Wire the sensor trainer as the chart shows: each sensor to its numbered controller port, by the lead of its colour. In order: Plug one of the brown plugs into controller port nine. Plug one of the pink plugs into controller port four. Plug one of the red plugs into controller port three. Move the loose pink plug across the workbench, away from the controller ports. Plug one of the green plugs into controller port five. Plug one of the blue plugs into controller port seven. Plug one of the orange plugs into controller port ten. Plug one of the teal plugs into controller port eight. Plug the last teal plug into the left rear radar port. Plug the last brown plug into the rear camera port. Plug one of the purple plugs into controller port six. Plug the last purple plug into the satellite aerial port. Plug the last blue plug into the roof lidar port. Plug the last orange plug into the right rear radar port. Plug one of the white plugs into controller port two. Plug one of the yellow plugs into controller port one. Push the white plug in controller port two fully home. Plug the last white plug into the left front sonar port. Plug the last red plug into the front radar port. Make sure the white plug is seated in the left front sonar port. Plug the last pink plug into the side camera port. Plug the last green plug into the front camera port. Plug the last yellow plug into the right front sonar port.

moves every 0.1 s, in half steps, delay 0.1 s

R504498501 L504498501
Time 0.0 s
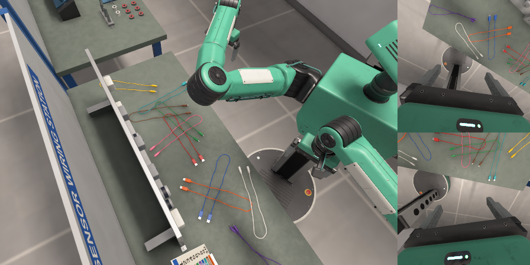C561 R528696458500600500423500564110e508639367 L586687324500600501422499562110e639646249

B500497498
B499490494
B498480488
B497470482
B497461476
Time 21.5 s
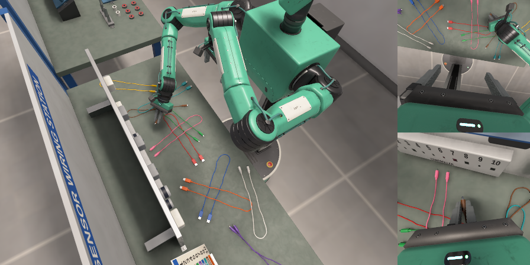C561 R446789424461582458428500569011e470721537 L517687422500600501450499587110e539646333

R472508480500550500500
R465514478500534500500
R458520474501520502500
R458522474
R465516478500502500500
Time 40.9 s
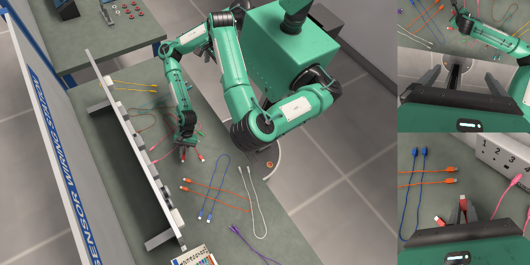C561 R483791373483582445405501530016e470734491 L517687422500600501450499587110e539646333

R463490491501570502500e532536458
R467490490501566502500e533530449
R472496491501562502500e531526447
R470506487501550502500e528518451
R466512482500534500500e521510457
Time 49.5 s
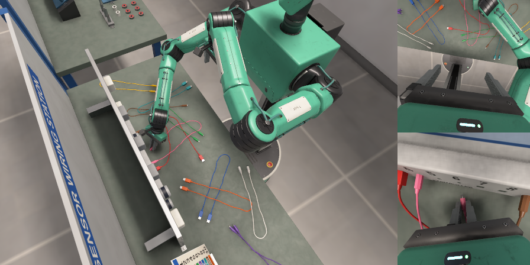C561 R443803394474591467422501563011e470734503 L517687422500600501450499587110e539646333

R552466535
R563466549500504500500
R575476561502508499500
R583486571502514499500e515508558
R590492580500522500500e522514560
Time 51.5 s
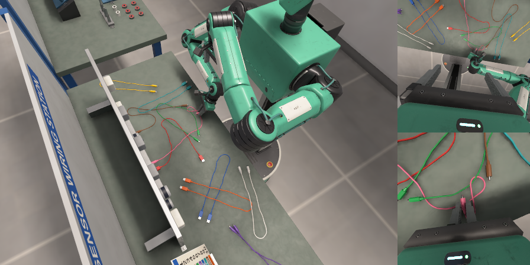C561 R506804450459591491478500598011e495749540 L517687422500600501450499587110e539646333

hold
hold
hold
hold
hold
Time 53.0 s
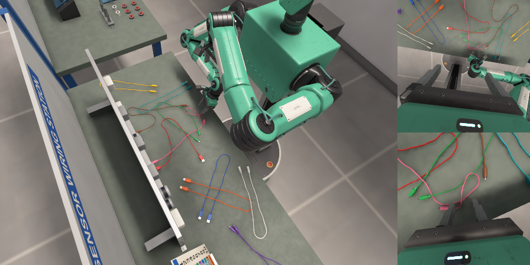C561 R508795450459591491478500598043e493748539 L517687422500600501450499587110e539646333

hold
R501500497
hold
hold
hold
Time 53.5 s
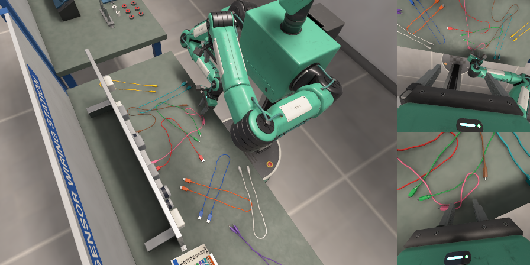C561 R508795450459591491478500598043e493748539 L517687422500600501450499587110e539646333

hold
hold
hold
hold
hold
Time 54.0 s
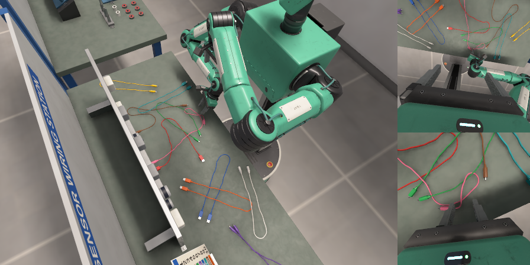C561 R508795450459591491478500598043e493748539 L517687422500600501450499587110e539646333

hold
hold
hold
hold
hold
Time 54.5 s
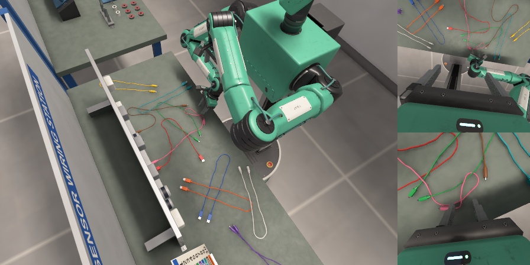C561 R508795450459591491478500598043e493748539 L517687422500600501450499587110e539646333

hold
hold
R503498495501494502500
R501498489501484502496
R500498481499470503500
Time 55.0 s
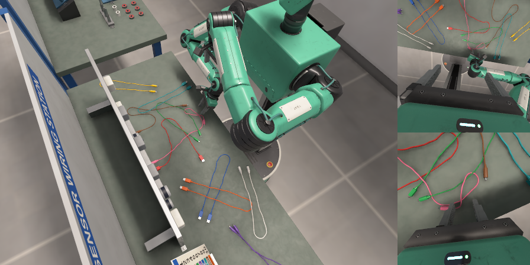C561 R508795449459591489472500596043e492748539 L517687422500600501450499587110e539646333

R497498473497458503492
R495498466497446503500
R496498461497438505495e459458503
R495496460497434505500
R494496458497432503496
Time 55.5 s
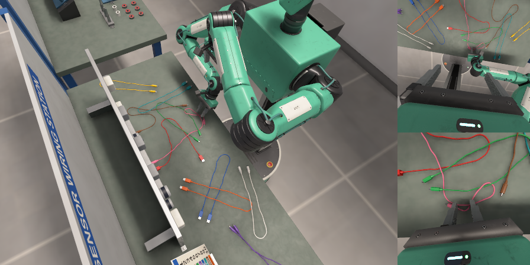C561 R506795440467589467428500570030e484739540 L517687422500600501450499587110e539646333

R494498458494432502500
R494498458494434502500
R495498460494434502500e456446487
R494496458494432500500
R494498458496432499500
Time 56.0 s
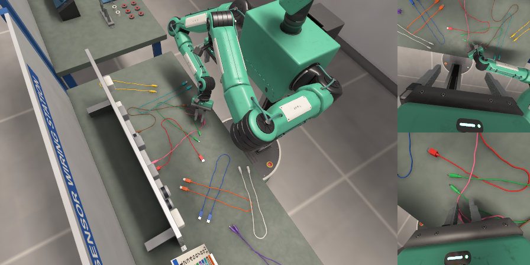C561 R504794428494586450401500513026e473725538 L517687423500600501450499587110e539646333

R495498460496432499497
R497498459496432499500
R496498457495432497500
R495498460495436497500
R492496463496440499500
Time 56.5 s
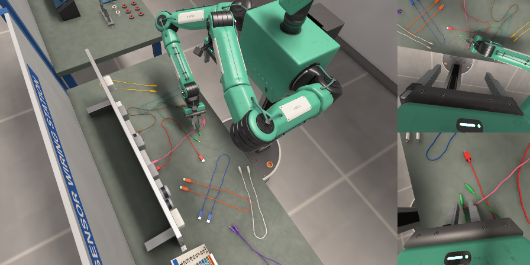C561 R502795418524584451410501456023e459707520 L517687422500600501450499587110e539646333

R493496466497444499500
R496496470497450499500
R501498477497464499500
R504498486499476498500
R504498494499486498500
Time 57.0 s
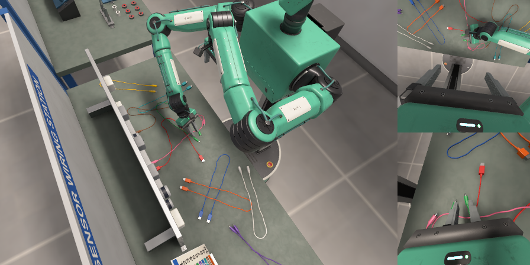C561 R501794410545582465439500421023e456703506 L517687422500600501450499587110e539646333

hold
R502498499
R502498499
hold
hold
R504512494
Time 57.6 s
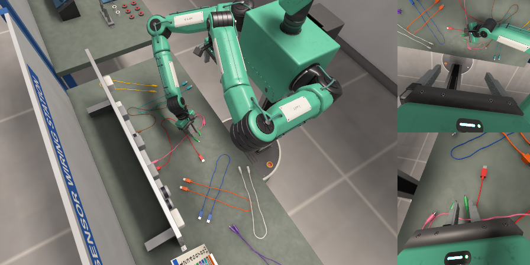C561 R501794409546582466440500420023e456704506 L517687422500600501450499587110e539646333

R507526489500502500500e503514478
R510538486
R510542486501502502500
R509536491
R507522496
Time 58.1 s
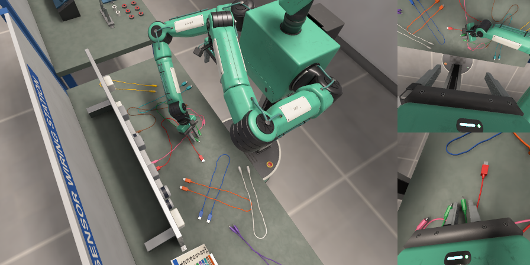C561 R502805406546582465439500421023e458709500 L517687422500600501450499587110e539646333

hold
hold
R503502501500500500476
hold
R502502499
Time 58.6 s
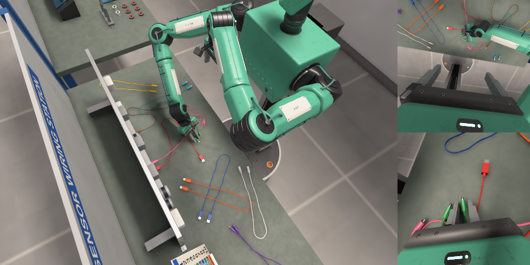C561 R503805406546582465439500421012e458710501 L517687422500600501450499587110e539646333

hold
hold
hold
hold
hold
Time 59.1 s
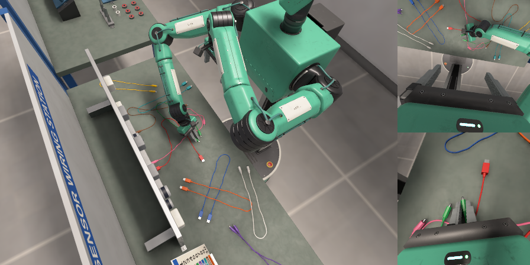C561 R503805406546582465439500421011e458710500 L517687422500600501450499587110e539646333

hold
hold
hold
hold
hold
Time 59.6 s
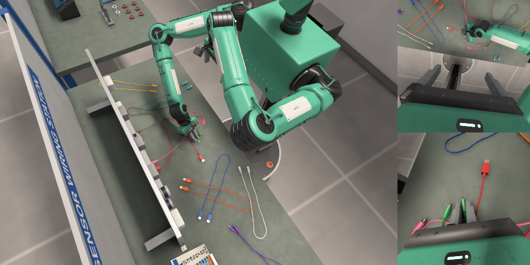C561 R503805406546582465439500421011e458710500 L517687422500600501450499587110e539646333

R500494500
R498484501
R489470499500504500500
R480460496500512500500
R460456488500526500500e491466516
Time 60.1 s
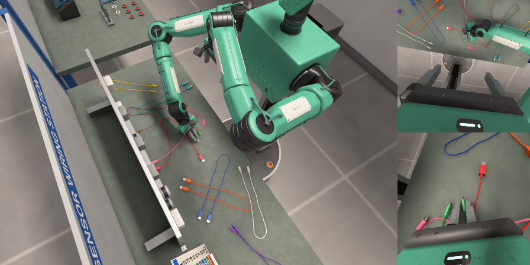C561 R500799406544582463436500423011e457707503 L517687422500600501450499587110e539646333

R444458477500540500500e491462509
R425468464500554500500e492466501
R413476455500564500500
R410478450500568500500
R412480451500570500500
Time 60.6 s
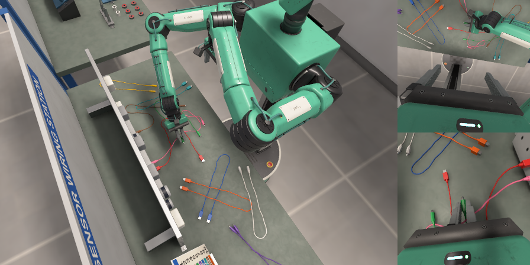C561 R478791396520582446406501465011e454698503 L517687422500600501450499587110e539646333

R422484456500572500500
R437486464501572502500
R456490477501574502500
R475492487498574501500
R489496493498574501500e524568484
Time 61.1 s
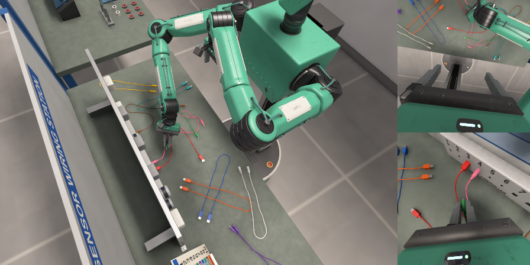C561 R462788388478582447408501539011e459712504 L517687422500600501450499587110e539646333

R499498498501572502500e523558467
R503500497501570502500
R499502496501566502500
R489510493502552499500e521534449
R478516486502538499500e516520453
